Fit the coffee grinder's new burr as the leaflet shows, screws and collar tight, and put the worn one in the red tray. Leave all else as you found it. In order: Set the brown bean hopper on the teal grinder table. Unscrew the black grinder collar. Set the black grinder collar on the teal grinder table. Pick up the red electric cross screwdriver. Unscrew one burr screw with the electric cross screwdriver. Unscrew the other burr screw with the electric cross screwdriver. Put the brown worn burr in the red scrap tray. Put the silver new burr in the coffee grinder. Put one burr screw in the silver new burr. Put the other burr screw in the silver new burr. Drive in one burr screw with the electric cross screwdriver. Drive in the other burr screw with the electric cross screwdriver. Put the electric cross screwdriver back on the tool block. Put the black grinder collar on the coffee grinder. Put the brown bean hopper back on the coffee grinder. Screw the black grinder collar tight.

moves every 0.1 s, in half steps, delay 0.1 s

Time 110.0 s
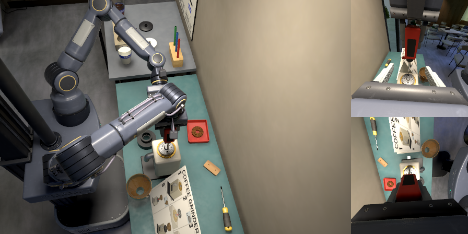C559 R504724369500600500402500481042e448655314 L501729388518534408402500481084e434682491

hold
R496502499
R495512496
R496518494
R497518497
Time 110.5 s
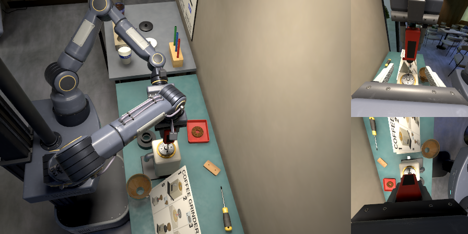C559 R504726368500600500402500481042e448655314 L501729388518534408402500481084e434682491

R498518499
R498516499
hold
hold
hold
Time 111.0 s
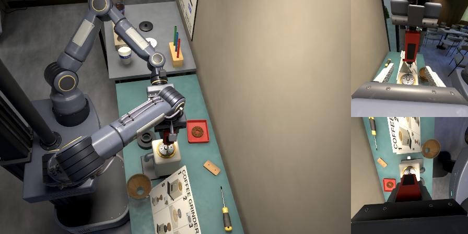C559 R504728368500600500402500481042e449655314 L500729388518534408402500481084e434682491

L498498499
R498514499
R498512499
hold
R497512497
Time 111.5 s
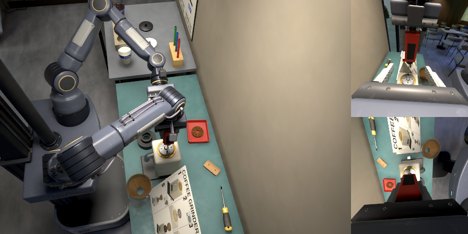C559 R504728368500600500402500481042e449655314 L501729388518534408402500481084e434682491

hold
R496514499
hold
hold
hold
